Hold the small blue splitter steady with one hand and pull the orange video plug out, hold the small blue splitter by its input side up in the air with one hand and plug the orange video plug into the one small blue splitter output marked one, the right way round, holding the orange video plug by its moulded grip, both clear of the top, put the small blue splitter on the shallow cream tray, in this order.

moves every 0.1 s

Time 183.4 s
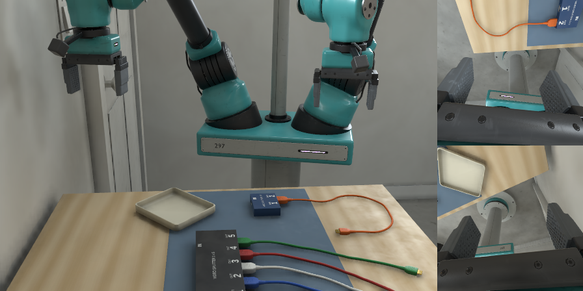C520 R437558485500600500402500519094 L561565487500600500402500520094

hold
R503501499500498500500 L499501500500501500500
R507503498499495499500 L498503499499504501500
R515507497497489497500 L495507498499508502500
R525510495495482496500 L493511498498513502500
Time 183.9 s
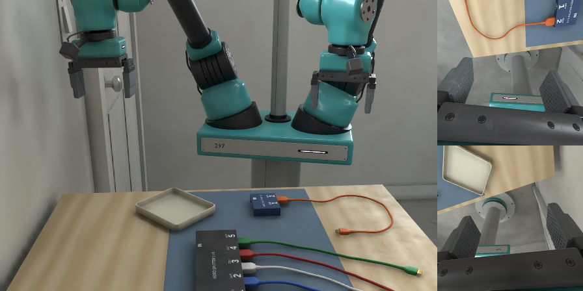C520 R442560484504600498400504507094 L559568486498600499404498529094

R535514492494476495500 L490516496497517503500
R544518491493472494500 L487520495496520504500
R548522489492471493500 L485523495496521505500
R550522490492471493500 L486522496496521505500
R551524490492470493500 L486523496496521504500
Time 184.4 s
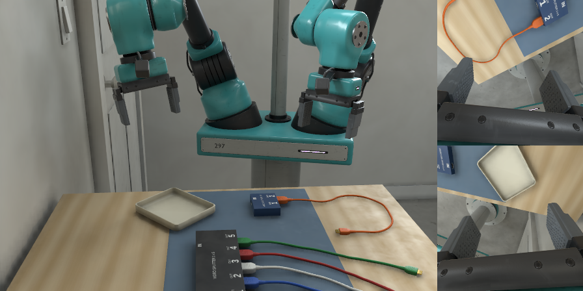C520 R468571480519598490412512454094 L552579484489599494422495563094

R551524490492469493500 L485524496496521504500
R551526491492469493500 L485524496497522504500
R550526492492471493500 L486523497497521504500
R549529492492470493500 L485524497496522505500
R546529493492470493500 L486523498496521505500
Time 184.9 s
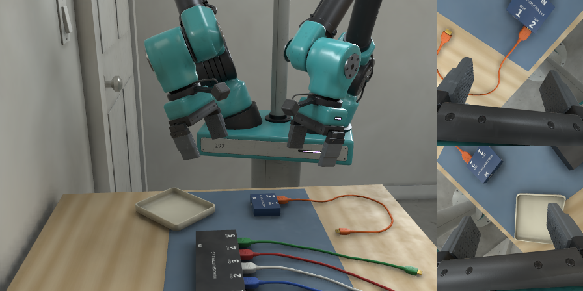C520 R495586475537592492454511412094 L544592482478597494455495589094

R540529494493471493500 L488522498496521504500
R535528496493471494500 L490520499496521504500
R527525497493473494500 L491516499497518504500
R519521499494479495500 L493512500498515503500
R512516500496485496500 L495509500498511502500
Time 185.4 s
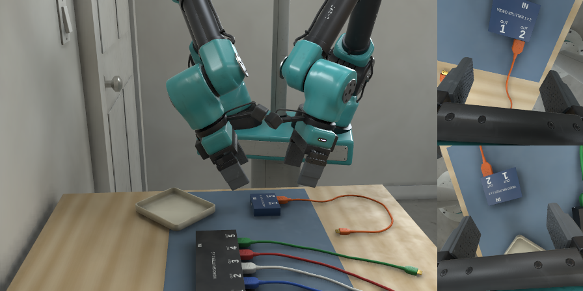C520 R511599474549587502501502400094 L539602481471596497488499599094

R507510501498490498500 L497505500499507502500
R502506500499495499500 L499502500
L500501500500501500500
R500500500
hold
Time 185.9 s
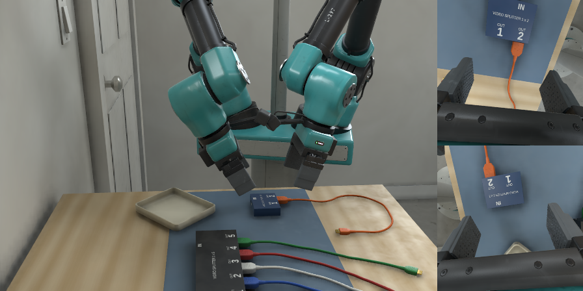C520 R512602474550587504507500400094 L538603481469595498493500600094

R500500500500500500489 L500500500500500500460
R503502501 L498502501500500500460
R509505503 L495506503500500499460
R515511505 L492513504500501499460
R519516506500501500500 L490519505500501498461
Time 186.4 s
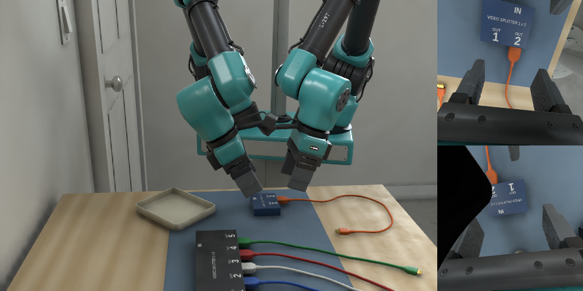C520 R515604476550587504507500400083 L536606482470595498493500600065

R518520506 L492521505
R514522505 L495520503500500499500
R508521502 L498519501500500499500
R504518501 L499515501
R501513501 L500511501
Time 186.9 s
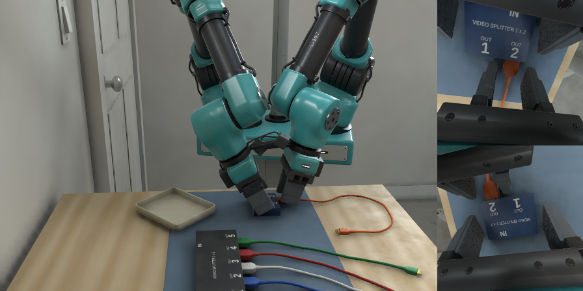C520 R522616478550587503506500400083 L534617484473596499494500600035

R500508500 L500507500
R500504500
hold
L500500500
R500500500500500500460 L500500500500500500465
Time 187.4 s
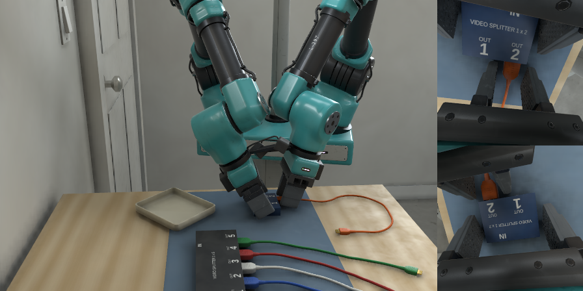C520 R522617478550587503506500400083 L534618484473596498494500600035

R500500500500500500460
R500500500500500500460
R500500500500500500460
R500500500500500500490
R500500500500500500490
R500500500500500500490
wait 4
L502500500
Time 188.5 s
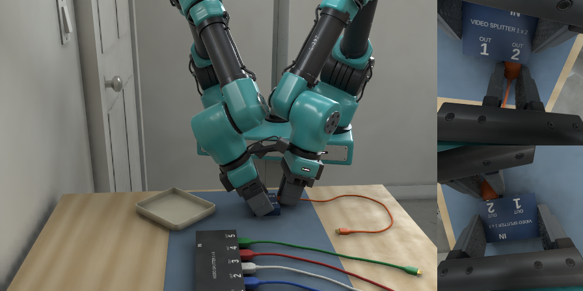C520 R522617478550587503507500400070 L534618484473596498494500600019

L504500500500500499500
L506500500
L507500501
L509500501500500499500
L510500501
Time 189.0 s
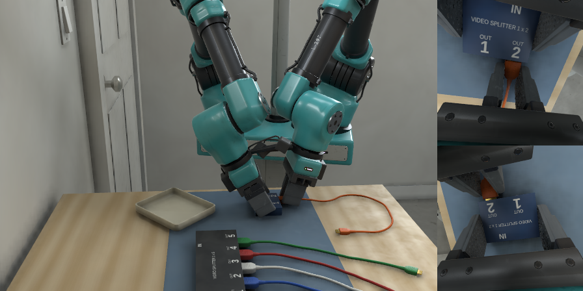C520 R523617478550586503506500400070 L535618484473596498494500600019

L512500501
R497499499 L511500500
R499496500 L508496497
R500491500 L507490494500500501500
R501482500 L505482490
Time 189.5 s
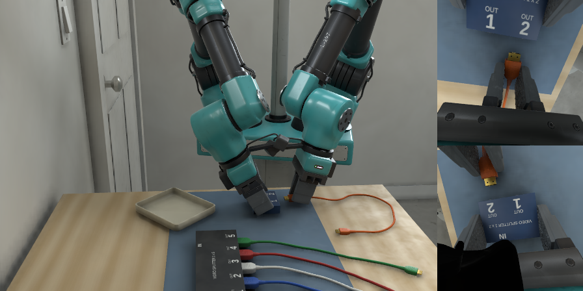C520 R522616478550587503506500400070 L540616483473596498494500600019

R500475500 L503476488
R500471500 L499472487
R500472500 L496473488500500501500
R500475500 L494475490
R500481500 L493480494
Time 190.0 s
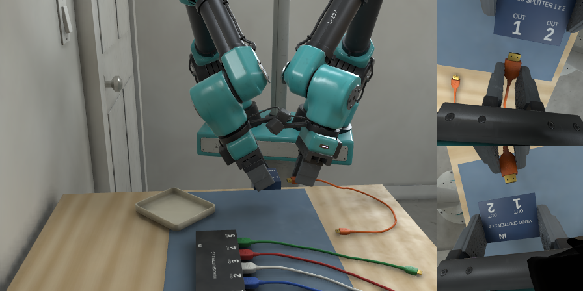C520 R522601478550587503506500400070 L540602477472596498494500600019

R500487500 L494487497
R500492500 L496493499
L498497499
hold
hold
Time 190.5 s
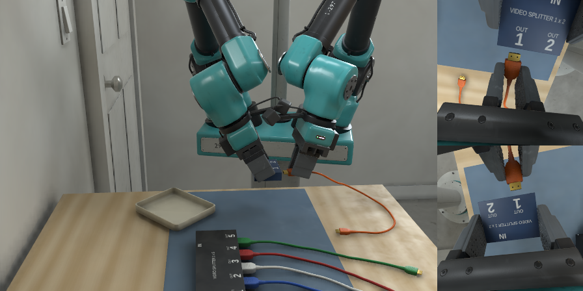C520 R522597478550587503507500400070 L538598476472596498494500600019

R500499500
hold
hold
hold
L498500501
L497500501501500501500
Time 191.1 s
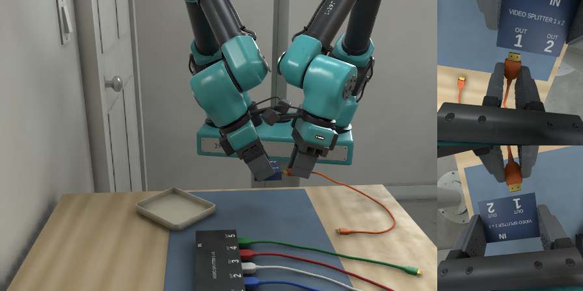C520 R522597478550587503507500400070 L538598476472596498494500600019

L496500501
L496500500
L495500500
L495500500
R500500500 L493500500
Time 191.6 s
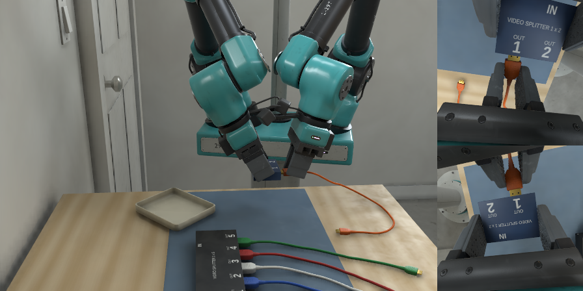C520 R521597478550587503507500400070 L536598476471596499494499600019

L491500500
L490500500
L489499500
L490499500
L493500500
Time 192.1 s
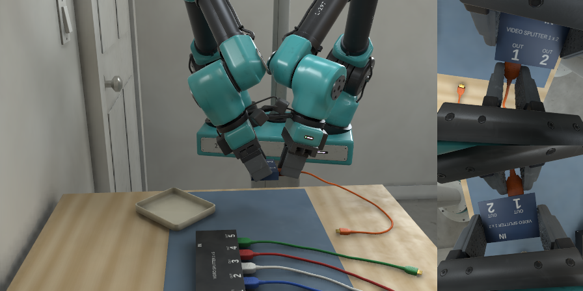C520 R520597478549587503506500400070 L533598476472596499493499600019

L493500500
L494500500
L498500501
L502500501
L505500501
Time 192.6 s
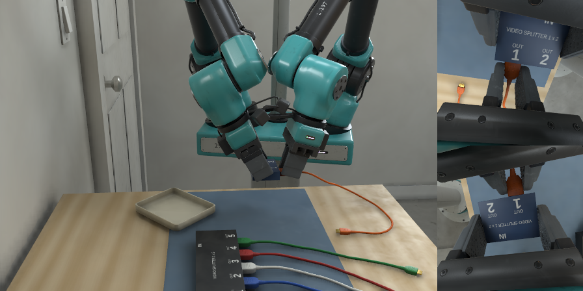C520 R521597478549587503507500400070 L533598476471596499494499600019

L506500501
hold
L502500500
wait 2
L500500500
hold
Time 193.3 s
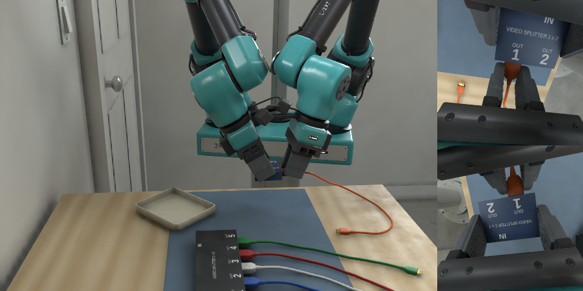C520 R522597478550587504507500400070 L534598476471596499494499600019

hold
hold
L500500500
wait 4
L500500500500500500515
hold
hold
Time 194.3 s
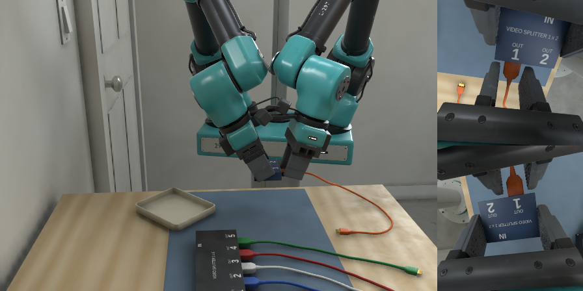C520 R522597478550587503507500400070 L534598476471596499494499600033

hold
R498500500 L502496500500500500540
R493500500500501500500 L505489501500500500540
R485500500500505500500 L508482502500500500540
R476501500500511500500 L510477504500500500540
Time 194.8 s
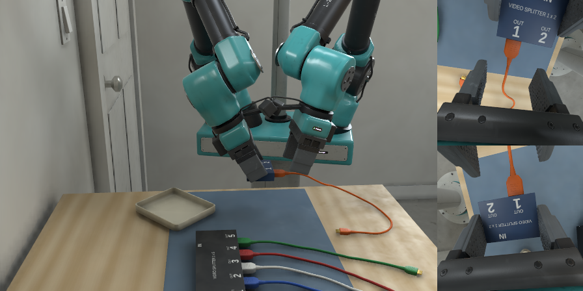C520 R517597478550587501501500400070 L537592476471596499494499600065

R467502500500517500500 L513476505500500500533
R458503501500521500500 L514477506
R452504502499523500500 L515480508
R449506503499524500500 L515482509
R449509503500524500500 L514486508
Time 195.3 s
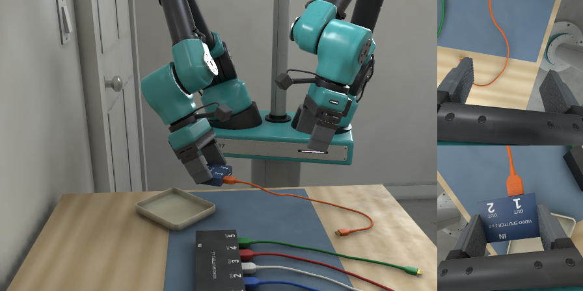C520 R492600478546587480460500408070 L545581481471596499494500600094

R449511503500524500500 L512489507
R455514503500521501500 L508493505
R462517503500517501500 L505495503
R474517502500511500500 L503498502
R486514501500505500500
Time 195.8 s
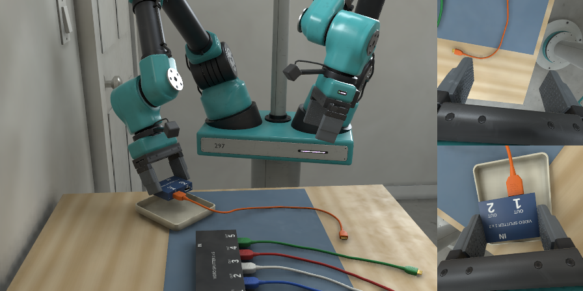C520 R472609479537587467434500425070 L548578483471596499494499600094

R495509501
hold
hold
hold
R499505499
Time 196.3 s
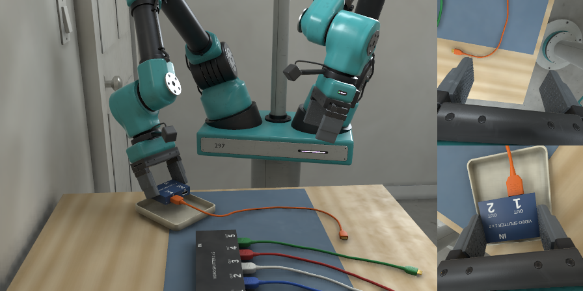C520 R471610479537587467433500425070 L548578483471596499494499600094

R498511498
R499513499500501500500
R499511499
R499508500
R500504500
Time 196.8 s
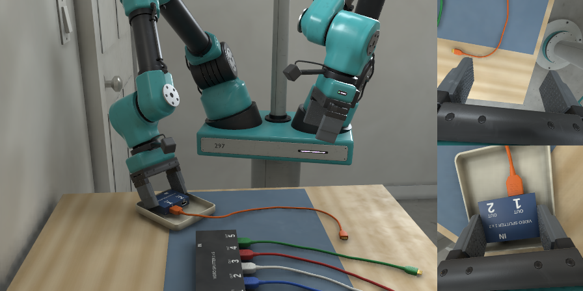C520 R471616479537587466433500426070 L548578483471596499494499600094

R500502500
hold
hold
R500500500500500500510
R500500500500500500509
hold
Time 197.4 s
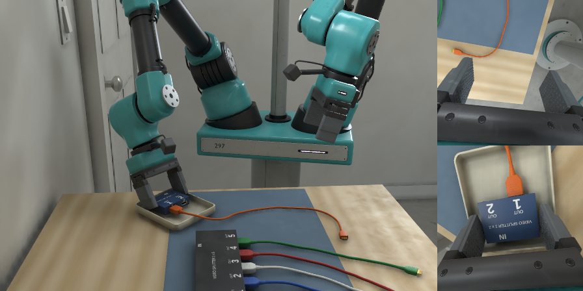C520 R471616479537587466433500426079 L548578483471596499494499600094

hold
R500499500
R500492501
R500482501
R501469505
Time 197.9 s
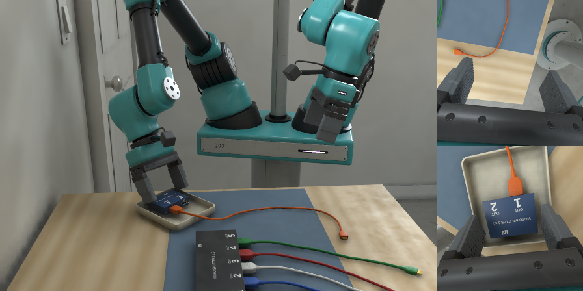C520 R471611479537587467433500426079 L548578483471596499494499600094

R502459510500500500515
R504459517
R505465522
R505474520
R504485514
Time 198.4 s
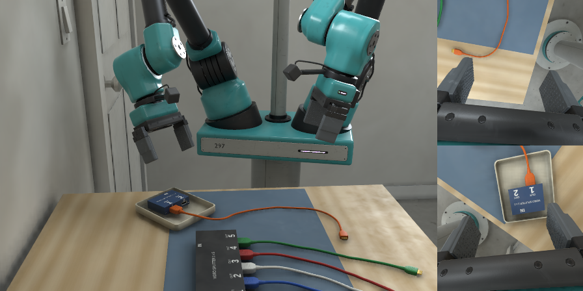C520 R473592489537587466433499426094 L548578483471596499494499600094

R501494508
R500498502
R500500500
hold
hold
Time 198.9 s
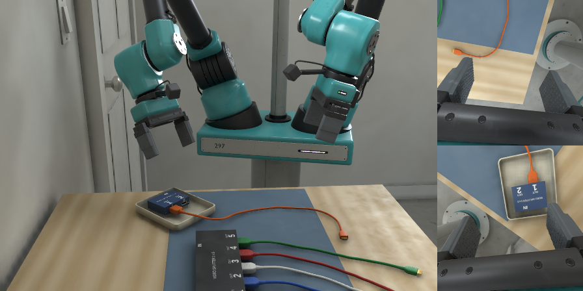C520 R473591490537587466433500426094 L548578483471596499494499600094

hold
hold
hold
hold
hold
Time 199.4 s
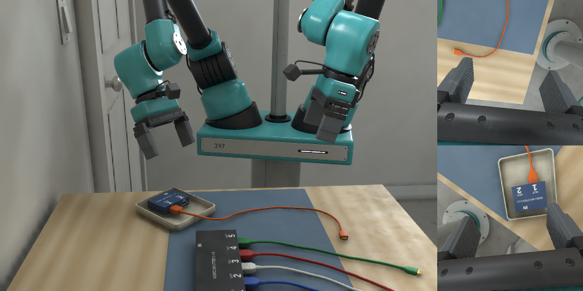C520 R473591490537587466433500426094 L548578483471596499494499600094

done
